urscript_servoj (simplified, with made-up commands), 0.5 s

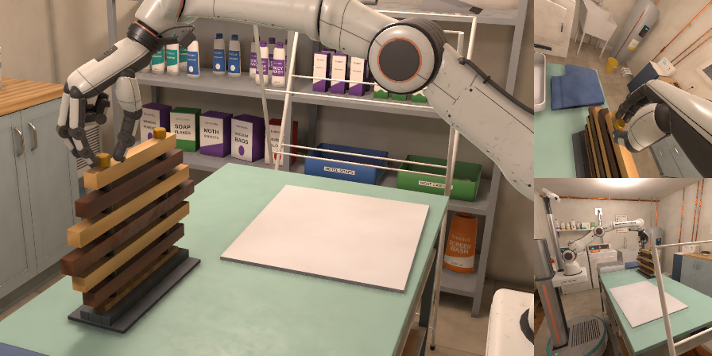R joints 7 49 38 7 83 -80, 842 27 314, 1 1 -100, 71 70 1, 26, tips 22 43 176, 34 89 178, 9 90 178, -14 57 94, -31 55 85. Torso joints 575. Base. Camera 220 930 664, 32 -88 -34, -94 -35 2
servoj([0.1202, 0.8638, 0.6556, 0.1159, 1.4503, -1.4007])
rq_move(207)
set_thumb([0.022, 0.043, 0.176])
set_index([0.034, 0.089, 0.178])
set_middle([0.009, 0.090, 0.178])
set_ring([-0.014, 0.057, 0.094])
set_little([-0.031, 0.055, 0.085])
set_torso([0.575])
set_base([0.000, 0.000, 0.0000])

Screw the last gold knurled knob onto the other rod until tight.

servoj([0.1194, 0.8611, 0.6601, 0.1153, 1.4440, -1.3895])
rq_move(250)
set_thumb([0.021, 0.050, 0.177])
set_index([0.034, 0.087, 0.178])
set_middle([0.009, 0.084, 0.178])
set_ring([-0.014, 0.058, 0.093])
set_little([-0.030, 0.056, 0.084])
set_base([0.000, 0.000, 0.0001])
